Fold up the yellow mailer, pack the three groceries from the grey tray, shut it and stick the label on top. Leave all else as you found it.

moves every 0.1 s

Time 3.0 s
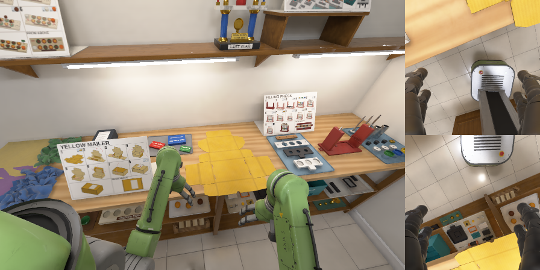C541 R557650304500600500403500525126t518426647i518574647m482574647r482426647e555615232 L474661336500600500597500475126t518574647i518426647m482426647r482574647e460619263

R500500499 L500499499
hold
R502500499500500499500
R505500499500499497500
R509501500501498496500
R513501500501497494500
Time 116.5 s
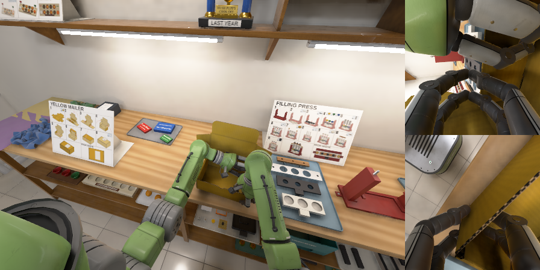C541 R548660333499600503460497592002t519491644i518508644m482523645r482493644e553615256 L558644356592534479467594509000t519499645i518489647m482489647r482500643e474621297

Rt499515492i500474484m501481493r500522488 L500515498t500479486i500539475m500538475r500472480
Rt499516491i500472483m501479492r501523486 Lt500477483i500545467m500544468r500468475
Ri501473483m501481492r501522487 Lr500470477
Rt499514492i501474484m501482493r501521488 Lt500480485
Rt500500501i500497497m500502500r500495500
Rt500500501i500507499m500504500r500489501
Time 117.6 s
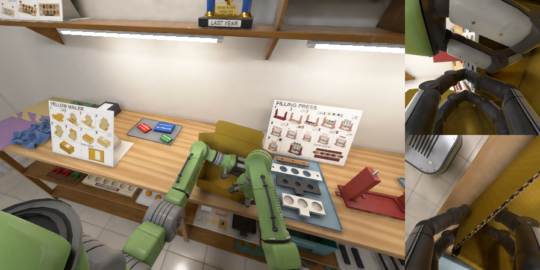C541 R547659333498600503460496592014t519489645i518520642m482527644r482482645e553615256 L558645356592534479467594508000t519495642i518488648m482490647r482497642e474622297

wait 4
Rt500501500m500500499
Rt500501500m500500499
Rt500499500i500501500m500501500r500499500
Rt500498500i500502500m500501501r500498500
Rt500497500i500503500m500502501r500497500
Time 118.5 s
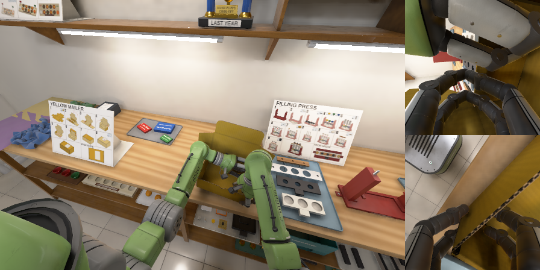C541 R547659333498600503460497592019t519488645i518523644m482525646r482485645e553615256 L558645356592534478467594508000t519495642i518488647m482490647r482497642e474622297

Rt500497500i500503500m500503500r500496500
Rt500489500i500509501m500508500r500490500
Rt499482501i500515502m500514500r500485501
Ri500512502m500511501r500487501
Rm500505501r500491501
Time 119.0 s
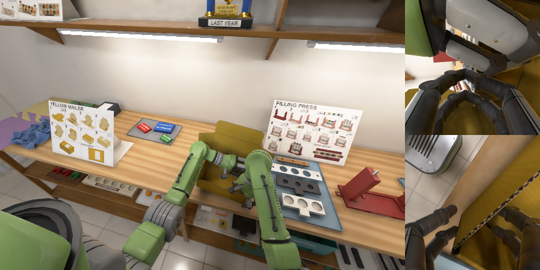C541 R547659333498600503460497592051t518470646i518537646m482538646r482470646e553615256 L558645356592534478467594508000t519495642i518488648m482490647r482497642e474622297

Rt500496500i500501500m500499500
Ri500498500m500497500
Ri500497500m500496500
Ri500496500
hold
Rm500499500
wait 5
R500499500
hold
hold
hold
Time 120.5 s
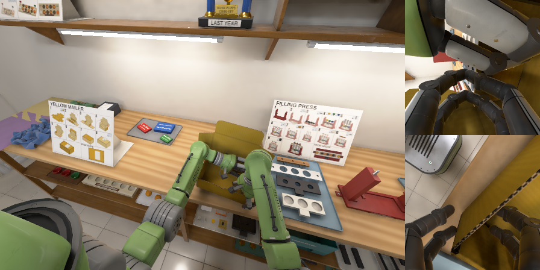C541 R547659333498600503460497592050t518467646i518533646m482534647r482467647e553615256 L558645356592534478467594508000t519495642i518488648m482490647r482497642e474622297

Rt500504500i500496500m500496500r500504500 L499497500500499501500
Rm500495500 L498488502500498501500
R500500499t500504500i500496500m500499500r500504500 L494482504500497501500
Ri500497500m500496499r500505499 L487480505501498502500
Rt500508498i500488498m500487497r500514497 L474486508502499505500
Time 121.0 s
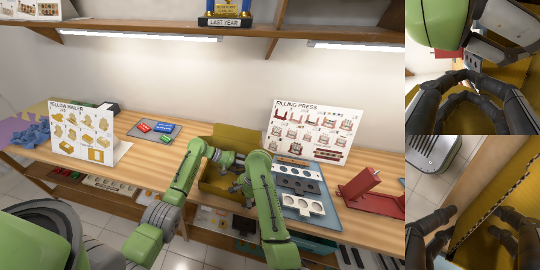C541 R547659332498600503460497592042t518471646i518529646m482532647r482470647e553615256 L554640357591536482465593507000t519497643i518489647m482490647r482498642e472621295

R499497499t500514496i500480494m500477493r500522493 L464492511502500509500
R499482503499499499500 L461496511503501512500
R498466506498498499500t500494502i500508502m500506502r500492502 L462497510504501515500
R498460508498496500500i500515505m500515505r500484505e498483520 L465498507505501520500t499481486i500541471m500540471r500473479
R499462508499494500500i500516505m500517505r500482505 L467499504506502524500t499487491i500533480m500533480r500481487
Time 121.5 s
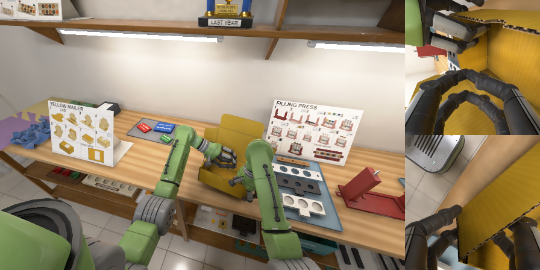C541 R546647335499600501457499590030t518475646i518522645m482524646r482476646e552608260 L535637362580558484444582513000t519498643i518489647m482490647r482498642e468615298

R501474512500486501500i500506502m500510502r500489502 L468499502507502526500t500493495i500524487m500523487r500490493
R502486514501479502500m500505501 L469498501508503527500t500500499i500513494m500513494r500499499
R503495516502474503500m500502500 L469499501507503528500t500504501i500504498m500505498r500506502
R503498518503471503500m500496499r500501500 L469500501507503528500t500503500m500504498r500505502
R503499518504470503500t500503500i500495499m500493498r500505499 L469500501507503528500t500502500r500504501
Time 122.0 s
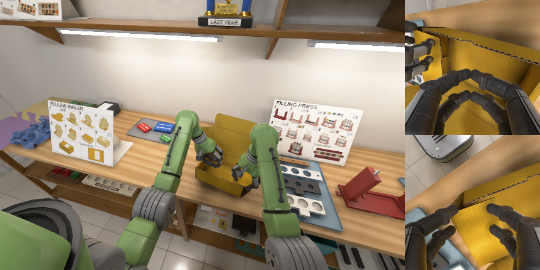C541 R547640343495600502426495567040t518472646i518528647m482533648r482465648e553605270 L517638364544590491414544524000t518504645i518491647m482491646r482505644e470606298

R503499517504472503500t500506498i500490497m500488497r500512497 L470500501506503527500
R502503512504478502500t500499500i500501500m500497500r500506499 L477504500505502523500
R502507508503485501500 L484509499503502516500r500499500
R501511503502492501500m500503501 L491513498502501509500t500503501i500501501m500500501r500503502
R500511500 L497513499
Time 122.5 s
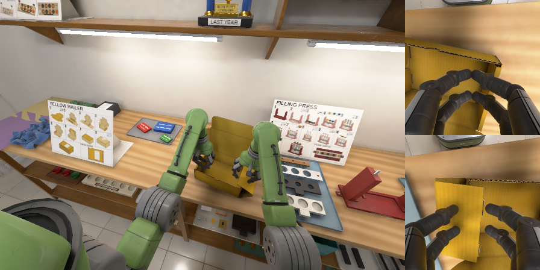C541 R548643350490599504407489536039t518472646i518527647m482527647r482472647e554609275 L505642364511599498405511529000t518505645i518491647m482492646r482507645e473605297

R500511499 L500512499500500501500r500502501
R500511499 L500510499t500501501i500502500m500501501r500499501
R499511499 L500507500t500500501i500502500m500502501
Rr500498502 Lt500499501i500502500m500502500r500498500
Rt500499501 Lt500498500i500502499r500497500
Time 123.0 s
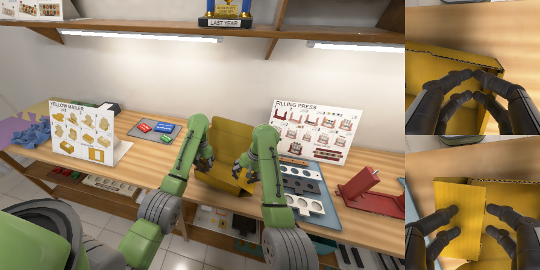C541 R549644351491599505407490536039t518473646i518528647m482528647r482474645e554611276 L505646365510599498405510529000t518508646i518493648m482493648r482508647e474608298

Rr500497503 Lt500496497i500510495m500510495r500492496
Lt500485491i500527484m500526484r500476486
Rt500498501r500496503 Lt500482489i500531481m500531481r500472482
Rr500496503 Lt500489494i500520489m500520489r500482490
Rt500498501 Lt500496498i500509496m500510496r500493496
Rr500495503 L500500501t500501500i500502499m500503499r500499499
Rr500495504 Lr500499499
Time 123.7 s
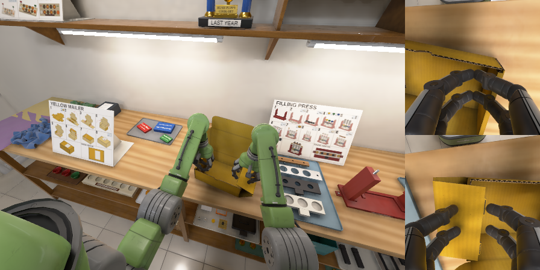C541 R549644351492600505407490536040t518472646i518528647m482528647r482473645e554611277 L505646365510599498405510529000t518508645i518495646m482495646r482507646e474608298

Rt500498501 L500501501t500500499m500503498
Rr500495504 L500501501
Rr500494504
hold
R499506499t500493501i500505500m500505500r500488503 L501496502
R499498499t500487500i500510500m500510500r500481502 L502488503500501500500t500498500
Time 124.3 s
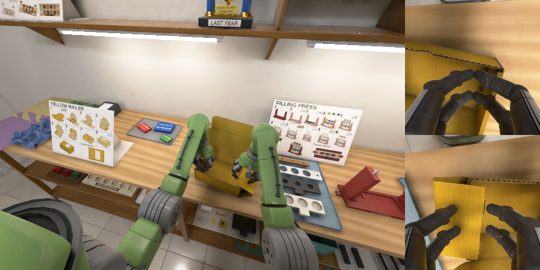C541 R548644351492600506407490536043t518470647i518529647m482529647r482472647e554611276 L505646366510599498405510529000t518509645i518496646m482494646r482507645e474608299

R500489499t500491500r500479502e501497500 L502484508500502500500r500498499e502481507
R501479500t500497499r500485499 L501486514500504500500i500503499
R504474499501501502500r500500498 L499491519500506500500
R508477498503501504500r500507498e503490501 L498495522500507500500e503489522
R515486497506503508500r500508499 L498500520501505500500
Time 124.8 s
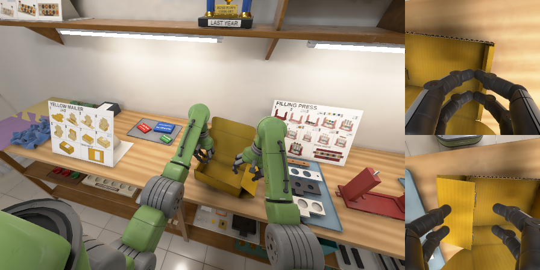C541 R550635350488599507408486537060t518462647i518538647m482537647r482457647e556606276 L505641373510599496408510537000t518509645i518495646m482495646r482508645e476600305

R523497496510505513500r500505500 L498506512501503500500
R528505494513506517500r500503500 L499511505t500498499
R530507493514506519500 L500510500
R523506494511505515500 L500507499
R511503497505503507500 Lt500488495i500519490m500519490r500482491
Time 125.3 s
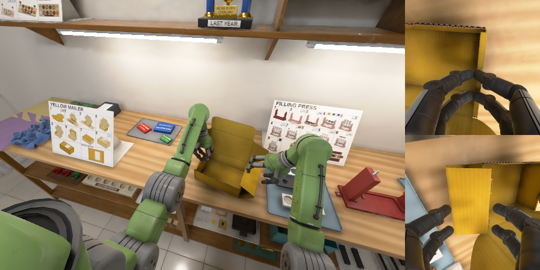C541 R562636349463588529420454539060t518462647i518538647m482538647r482462647e565619267 L504644378509600497409510540000t518507644i518495646m482495646r482508645e475602309

R502501500 Lt500478488i500533477m500533477r500468479
Lt500473483i500539468m500539469r500462471
Lt500474484i500539469m500538470r500462472
L502505497r500463473
R501501499500500501500 Lm500539470
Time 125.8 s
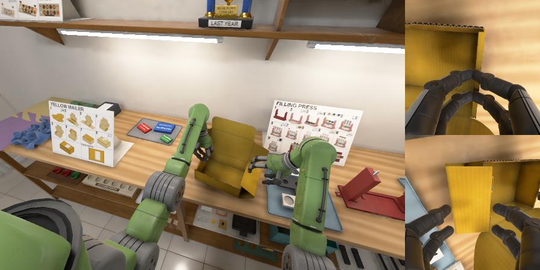C541 R563636349462588530421453539060t518462647i518538647m482538647r482462647e566619266 L504645378509600497409510540000t519505643i518496646m482496645r482505644e476602309

R502510498501500504500
R503519498503500507500 Lt500475485
R504523497505500512500 Li500540469r500462473
R504522497506499516500
R502520499508499518500
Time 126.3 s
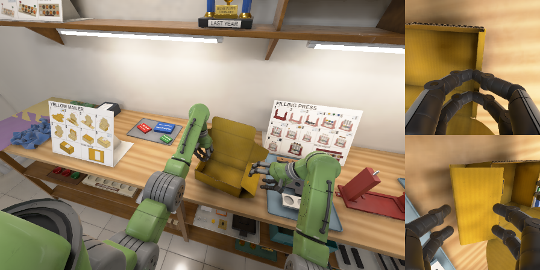C541 R564645348448578534430438535060t518462647i518538647m482538647r482462647e568626261 L504645378509600497409510540000t519505643i518496646m482496645r482505644e476602309

R499517501509499519500
R494513502509499517500 Lt500502503i500500501m500500501r500499502
R490509503508500514500
R488502505506500509500 Lt500501503
R488495506503500504500 Lt500498502
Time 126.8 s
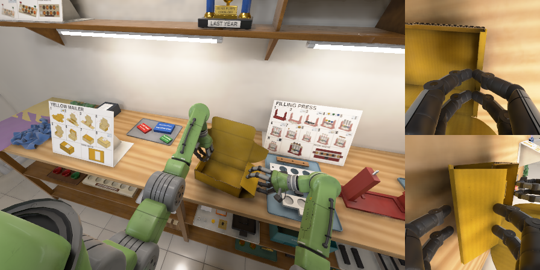C541 R560650350429555543450417524060t518462647i518538647m482538647r482462647e568632257 L504644378509600497409510540000t519506646i518493648m482493647r482506647e476602309

R487492506500500499500 Lt500494497i500515492m500515493r500488494
R486493506497501496500 Lt500483490i500531481m500531482r500472483
R486494507496500494500 Lt500474482i500543467m500542468r500460470
R487494507495500492500 L501507497500500499500t500473483i500542467m500542467r500460469
R487497507494500489500
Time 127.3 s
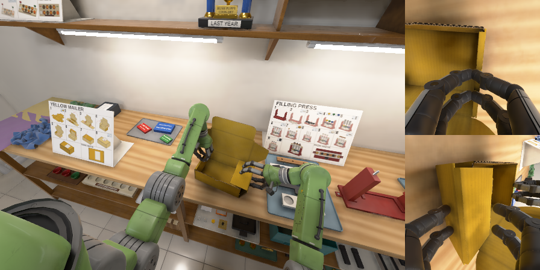C541 R553647354433563540444422528061t518461647i518538647m482538647r482462647e567630260 L504645378509600497409510540000t519504644i518495647m482494647r482503645e476602309

R487499506493501487500 Lt499475484r500462471
R489500504493501484500 L500504498
R492502503493501483500t500502500
R493505502494502482500
R494505501495502483500t500501500
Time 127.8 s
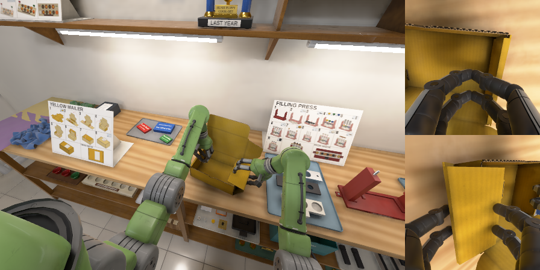C541 R549649355455583532425445538060t518462647i518538647m482538647r482462647e562626265 L504646377510599497409510540000t518504644i518495647m482494647r482503645e475603307

R496503499496501489500
hold
Rt500499500
Ri500495501 Lt500478485i500538471m500539471r500465474
Lt500483489i500532478m500532478r500471480
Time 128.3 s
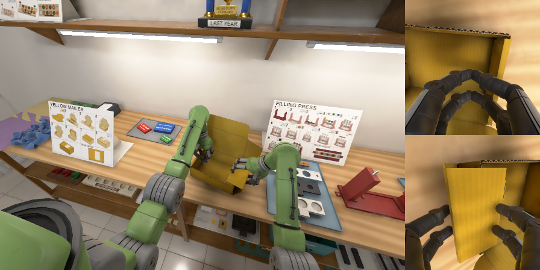C541 R548649356463588530421453540064t518462647i518542646m482538647r482462647e560625267 L504646377510599497409510540000t518504644i518495647m482494647r482503645e475603308

R502503498502500504500i500494501 L499494500t500489492i500524483m500525483r500479485
R505502497504500511500i500493501 L497486501501500500500t500506499i500502495m500502495r500500496
R507500496506499516500i500492500 L493485503503501498500t500523502i500479501m500480500r500522501
R506499496507499517500 L488491505505501497500t500526502i500473502m500474501r500527502
R504498497507499516500 L483496508507501497500t500519502i500476503m500477502r500523503
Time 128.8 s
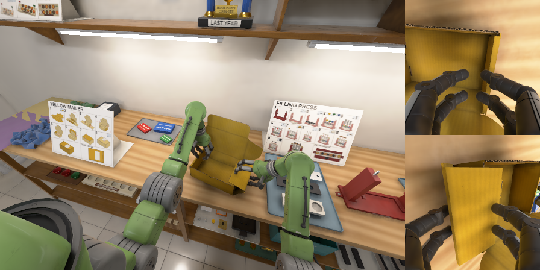C541 R550649355446576536433435535057t518461647i518535647m482538647r482462647e564628263 L502641379512599501410511541026t518524646i518481647m482481646r482519646e473602307

R503498498507499514500i500502500 L480499510508501496500i500488501m500489501r500511501
R502499498505500509500i500504500 L485501507506500497500t500500501i500497500m500497500
hold
Lm500501500r500499500
L500499499t500499500i500501499
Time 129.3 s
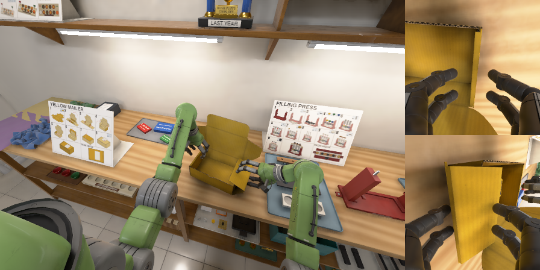C541 R551648355436565540442424530060t518461647i518538647m482538647r482462647e565630260 L496641382516598509410511542043t518530647i518470647m482470647r482530646e470606306

hold
Lm500501500
R499500499 Lt500499500
R498500498 L500498498i500501500m500501500r500499500
Lt500499500
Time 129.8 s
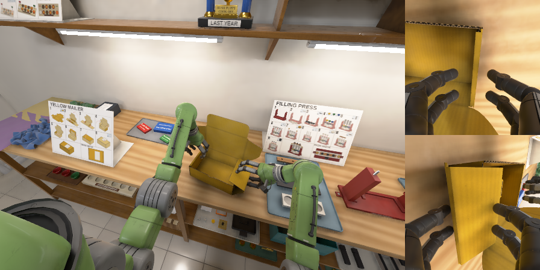C541 R550648354436565540442424530060t518461647i518538647m482538647r482462647e565630260 L496641382516598509410510542041t518528647i518472646m482471647r482529646e470606306

L500499498
hold
hold
L499522501500501500500t500496500i500504500m500504500r500496500
L499541502t500490500i500509500m500510500r500491500
L498537501500501500500t500488500i500512500m500512500r500488500
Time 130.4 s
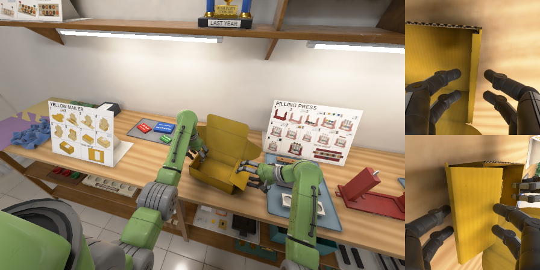C541 R550648354436565540442424530060t518461647i518538647m482538647r482462647e565630260 L496652383516598508411511543028t518522647i518477647m482477647r482523647e470610305

L499520500t500488500i500512500m500513500r500488500
L500508499t500495500i500510500m500506500r500490500
R499499499501500501500 L500502498t500495500i500505500m500506500r500495500
R497499501502500503500 Lt500499499i500501499m500503499r500499499
R494499502503501504500 Lt500493498i500508497m500510497r500492497
